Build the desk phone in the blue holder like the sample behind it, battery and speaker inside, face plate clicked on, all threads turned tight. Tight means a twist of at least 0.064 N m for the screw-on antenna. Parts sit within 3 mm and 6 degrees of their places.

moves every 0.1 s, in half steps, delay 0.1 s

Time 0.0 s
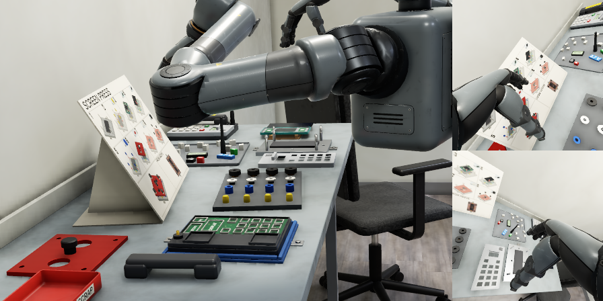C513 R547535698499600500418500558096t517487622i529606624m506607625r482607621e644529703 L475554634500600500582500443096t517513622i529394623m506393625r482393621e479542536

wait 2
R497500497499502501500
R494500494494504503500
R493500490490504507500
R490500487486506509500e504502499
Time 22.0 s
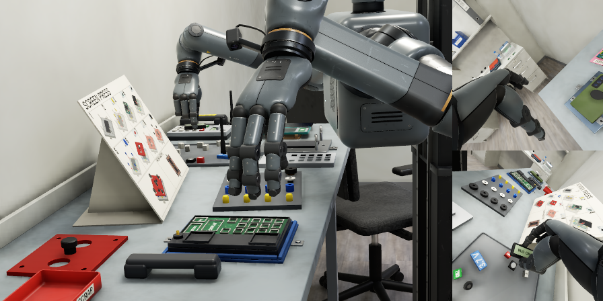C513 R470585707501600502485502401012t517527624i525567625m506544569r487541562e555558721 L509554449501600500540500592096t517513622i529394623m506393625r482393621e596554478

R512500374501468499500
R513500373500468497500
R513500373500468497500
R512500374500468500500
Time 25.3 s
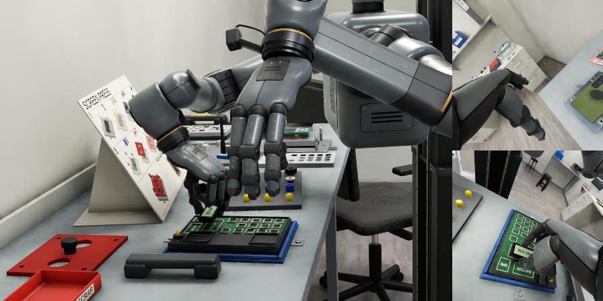C513 R485601563496599511589509456012t517527624i525567625m506544569r487541562e492558649 L509554449501600500540500592096t517513622i529394623m506393625r482393621e596554478

R504514499
R503510497
R503508497
R503506497
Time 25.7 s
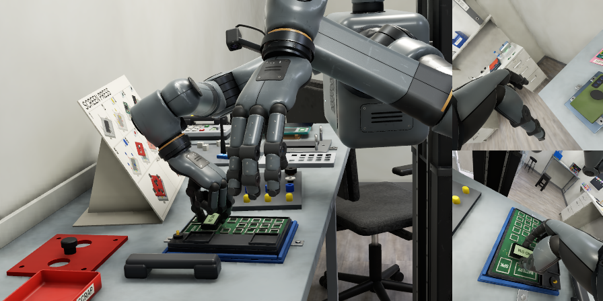C513 R486604563496599510589508455012t517527624i525567625m506544569r487541562e493560649 L509554449501600500540500592096t517513622i529394623m506393625r482393621e596554478

R503504497
R503502497
R501500496
hold
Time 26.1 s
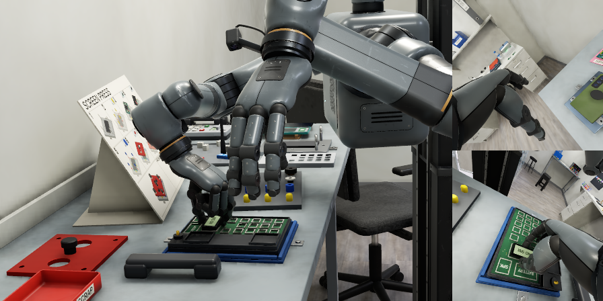C513 R486605562496599510589508455012t517527624i525566625m506544569r487541562e493560648 L509554449501600500540500592096t517513622i529394623m506393625r482393621e596554478

R501500499t501503499i500497499
Rt500501500i500499500
Rt499500500i500501500
Rt500499500i500502500
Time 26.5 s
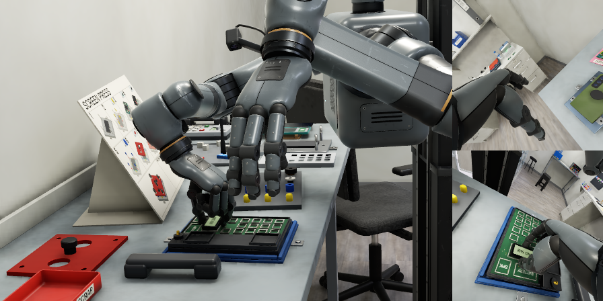C513 R486605562496599510589508455013t517525624i525567625m506544569r487541562e493560648 L509554449501600500540500592096t517513622i529394623m506393625r482393621e596554478

Rt500498500i500502500
Rt500498500i500503500
Rt500498500
Rt500498500m500500502r500500502
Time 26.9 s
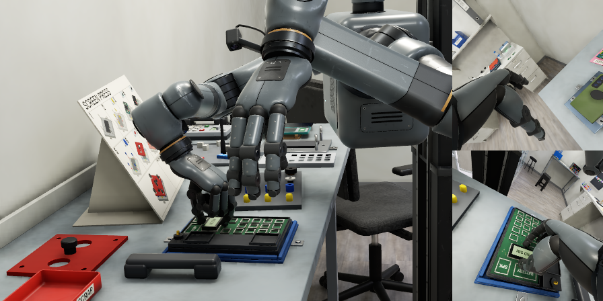C513 R486605562496599510589508455017t517524624i526569625m506544569r487541562e493560648 L509554449501600500540500592096t517513622i529394623m506393625r482393621e596554478

Rm500500504r500499503
Rm500500504r500499504
Rm500500503
Rm500500502r500500502
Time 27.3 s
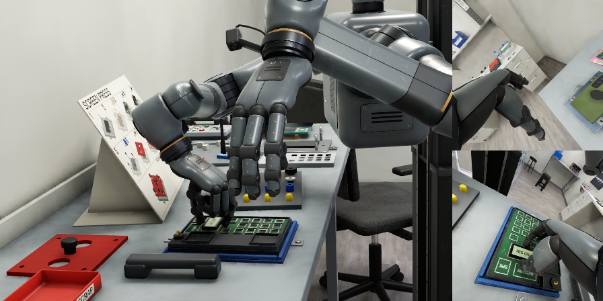C513 R486605562496599510589508455019t517522624i526570625m506544573r487540565e493560648 L509554449501600500540500592096t517513622i529394623m506393625r482393621e596554478

hold
Rm500500501
hold
R500498500
R500488500
R501472499t500497500i500503500
R501450499t500492500i501508500
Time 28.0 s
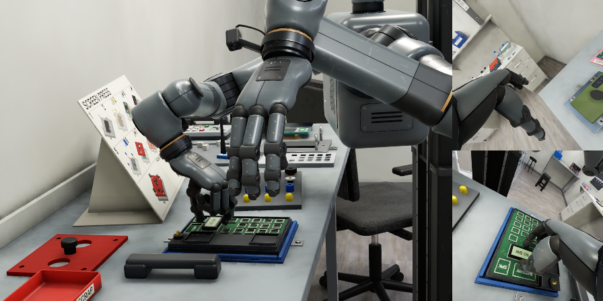C513 R486603562496599510589508455019t517522624i526571625m506544575r487540566e493560648 L509554449501600500540500592096t517513622i529394623m506393625r482393621e596554478

R500434506t500487500i501513500
R500430542500502500500
R499440583499504499500
R500462615499506499500e508498609
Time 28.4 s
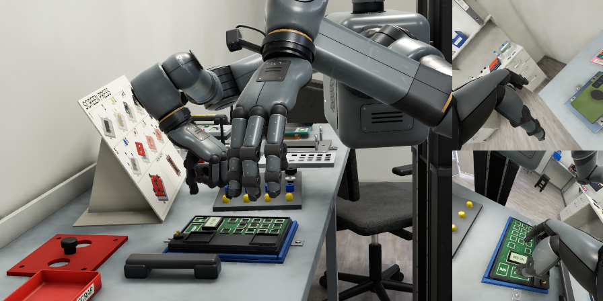C513 R487590567496599510589508455037t517510624i527583625m506544575r487540566e491556651 L509554449501600500540500592096t517513622i529394623m506393625r482393621e596554478

R501486630499506499500e522504623
R502498634497506497500
R502500634499506496500
R502502632500506497500
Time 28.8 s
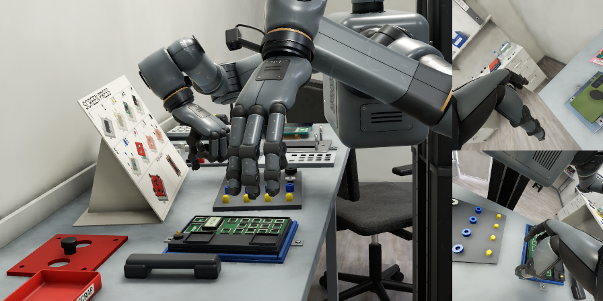C513 R487586594497600507586507450038t517509624i527584625m506544575r487540566e496557676 L509554449501600500540500592096t517513622i529394623m506393625r482393621e596554478

R501502633500506497500
R500502634499506499500
R501502636499506499500
R502502632500506497500
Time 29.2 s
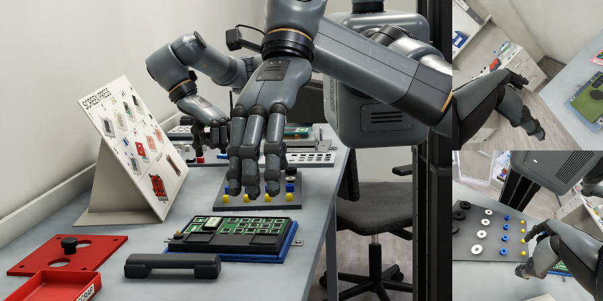C513 R487586622497600506584505446038t517509624i527584625m506544575r487540566e510556699 L509554449501600500540500592096t517513622i529394623m506393625r482393621e596554478

R501502633500506497500
R501502633499506499500e588452567
R501502633499506499500e587444557
R501500633499506499500
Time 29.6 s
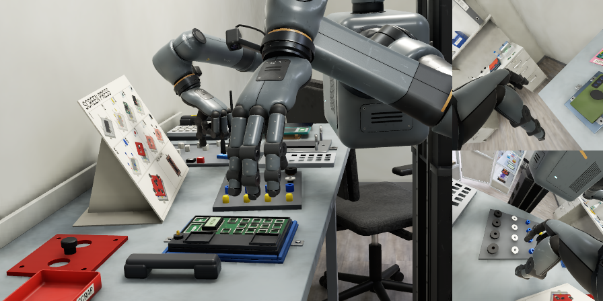C513 R487587650498600504581504442038t517509624i527584625m506544575r487540566e528548716 L509554449501600500540500592096t517513622i529394623m506393625r482393621e596554478

R501500633499506499500
R501500636499506499500
R501502633499506499500
R501502633499508499500
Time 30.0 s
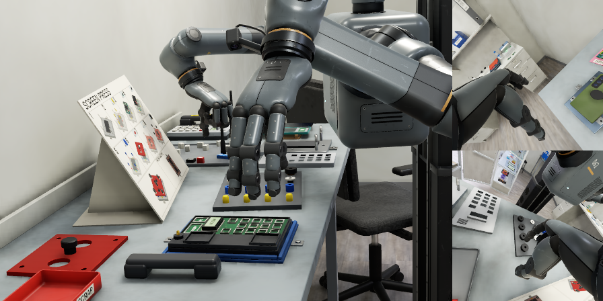C513 R487586679499600502579503439038t517509624i527584625m506544575r487540566e545536723 L509554449501600500540500592096t517513622i529394623m506393625r482393621e596554478

R500504632499508499500
R501514616
R502528598500504500500e507494501
R501542571e501510501
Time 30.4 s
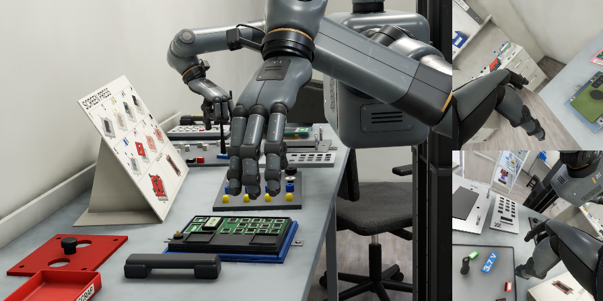C513 R487589705499600500576501435038t517509624i527584625m506544575r487540566e552529725 L509554449501600500540500592096t517513622i529394623m506393625r482393621e596554478

R500550542500502500500e493520501
R500552520
R500548508
R501528501
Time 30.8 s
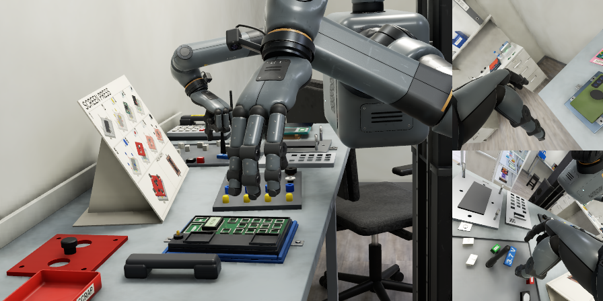C513 R487599713499600500575500434038t517509624i527584625m506544575r487540566e552532725 L509554449501600500540500592096t517513622i529394623m506393625r482393621e596554478

R500510500
R500500500
hold
hold
R507516507
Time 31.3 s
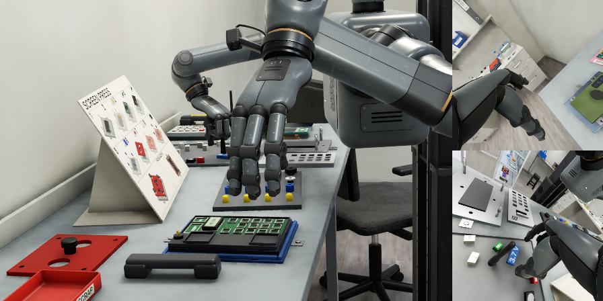C513 R487601713499600500575501434038t517509624i527584625m506544575r487540566e552534725 L509554449501600500540500592096t517513622i529394623m506393625r482393621e596554478

R514532511500502500500
R513536510
R506530506
R501518501
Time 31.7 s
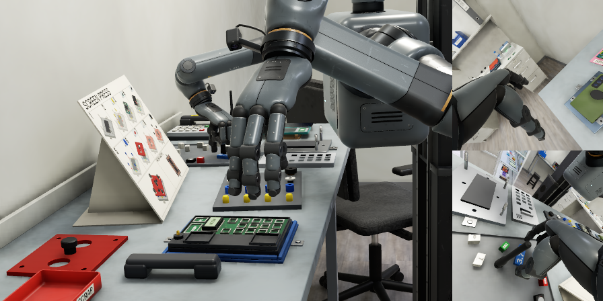C513 R490607715499600500575501433038t517509624i527584625m506544575r487540566e553535725 L509554449501600500540500592096t517513622i529394623m506393625r482393621e596554478

hold
hold
hold
hold
R500504500
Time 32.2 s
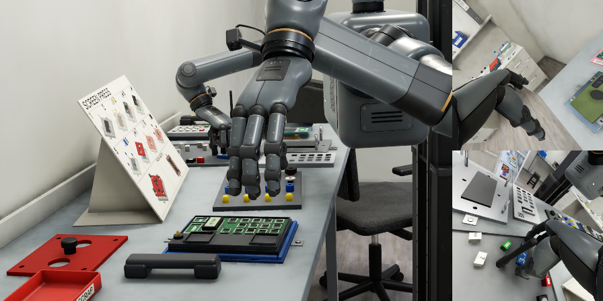C513 R490609715499600500575501433038t517509624i527584625m506544575r487540566e553536725 L509554449501600500540500592096t517513622i529394623m506393625r482393621e596554478

R500506500
R500508500
R500508500
R500500500
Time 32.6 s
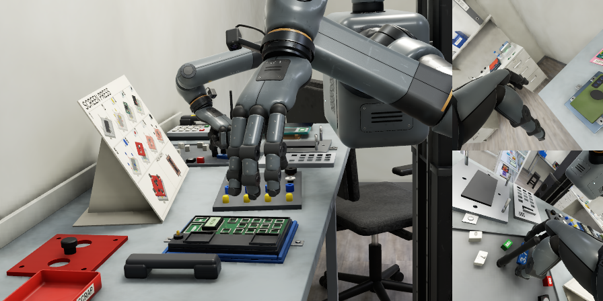C513 R490610715499600500575501433038t517509624i527584625m506544575r487540566e552537725 L509554449501600500540500592096t517513622i529394623m506393625r482393621e596554478

hold
hold
hold
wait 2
Rt500502500i500499500
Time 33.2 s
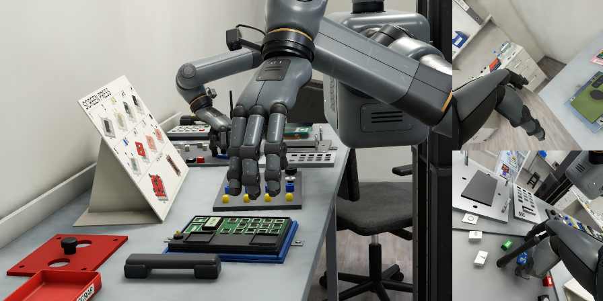C513 R490610715499600500575501433039t517509624i527584625m506544575r487540566e552537725 L509554449501600500540500592096t517513622i529394623m506393625r482393621e596554478

Rt500506500i499495500
R499500499
Rt500504500i499495500
Rt500502500i500495500
Rt500502500i500495500
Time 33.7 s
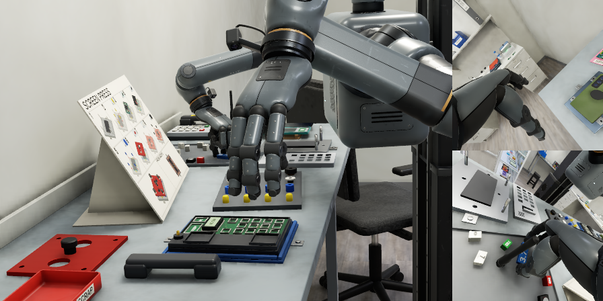C513 R489610715499600500575501433032t517513624i527579625m506544575r487540566e552537725 L509554449501600500540500592096t517513622i529394623m506393625r482393621e596554478

Rt500503500i500495500
Rt500499500i500499500
Rt500503500i500496500m500500498r500500499
Rm500500497r500500497
Rt501504499i500495499
Rt501504499m500500497r500500497
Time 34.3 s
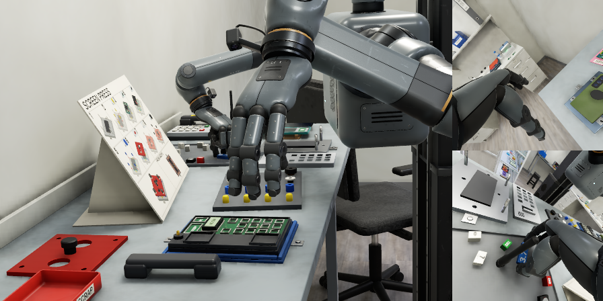C513 R490610715499600500575501433030t517514624i526577625m506544572r487540565e552537725 L509554449501600500540500592096t517513622i529394623m506393625r482393621e596554478

Rm500500497r500501498
Rr500501498
Rt500504500
hold
R499496501
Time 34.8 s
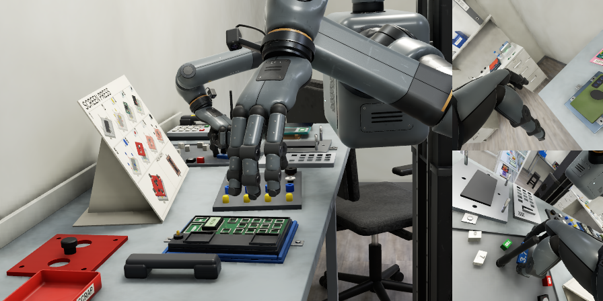C513 R489610715499600500575501433030t517514623i526577625m506544569r487541562e552537725 L509554449501600500540500592096t517513622i529394623m506393625r482393621e596554478

R499480501
R500458500
R500432500
R501414493501498499500
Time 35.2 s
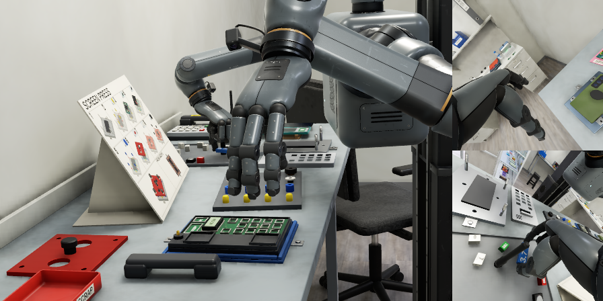C513 R489604715499600500575501433029t516514623i526577625m506544569r487541561e553535725 L509554449501600500540500592096t517513622i529394623m506393625r482393621e596554478

R497412460501486499500
R495422422503472497500
R492454391506462497500e467508496
R490480373506456497500e446518492
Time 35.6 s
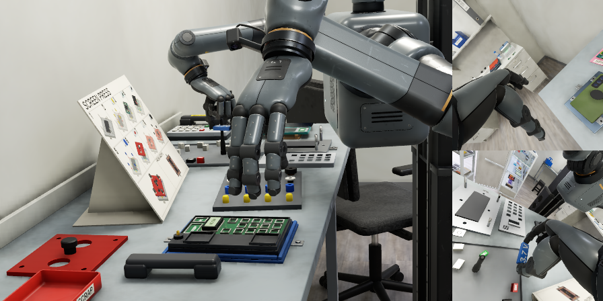C513 R489586704500600503583502444029t516514623i526577625m506544569r487541561e552528725 L509553449501600500540500592096t517513622i529394623m506393625r482393621e596554478

R490496367504452499500e428518485
R492500366506452500500e416518477
R492500366506452500500e405512468 Le503496500
R492500366504452501500e395504456
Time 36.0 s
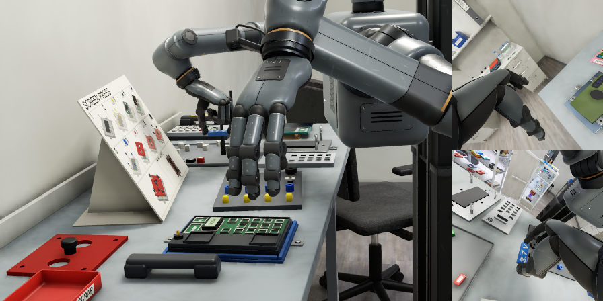C513 R487585675499600508597503477029t516514623i526577625m506544569r487541561e538532722 L509553449501600499540500592096t517513622i529394623m506393625r482393621e596554478

R492500366504452501500e392492441 Le500502500
R490498364504452501500e386478425 Le500502500
R490498367504454504500e390464406
R493498367504454504500e399452392
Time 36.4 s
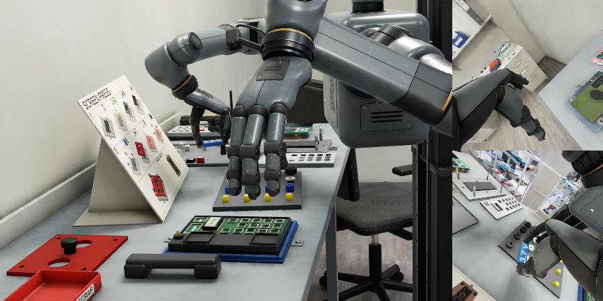C513 R485585646495599511599504513029t516514623i526577625m506544569r487541561e514530709 L509554449501600499540500592096t517513622i529394623m506393625r482393621e596554479

R495498369504452504500e410440375
R493498367504452504500e424432358
R493500367503452506500e445428348
R492498366501452504500e463448346
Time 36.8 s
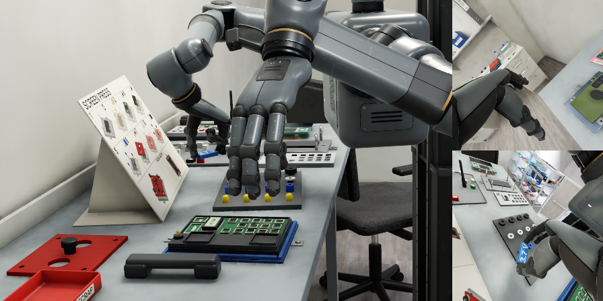C513 R483585618488598513588505546029t516514623i526577625m506544569r487541561e494518682 L509554449501600499540500592096t517513622i529394623m506393625r482393621e596554478

R492498366501452504500e482460347
R493500370500452506500e500468349
R492500369500452508500e514478354
R493502370501452507500e520506368
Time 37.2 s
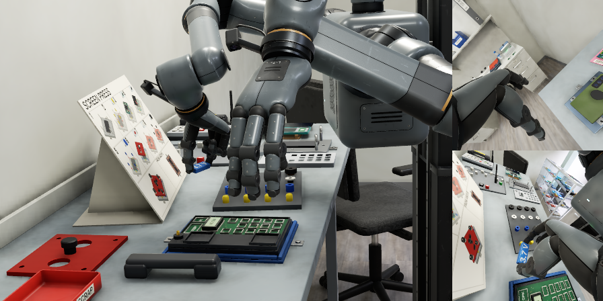C513 R482585589480598509566506575029t516514623i526577625m506544569r487541561e490509648 L509554449501600500540500592096t517513622i529394623m506393625r482393621e596554478

R495512383500458506500e523522388
R495526400499464504500e523534408
R495540431497474503500e518536436
R497548458497482503500e512534459
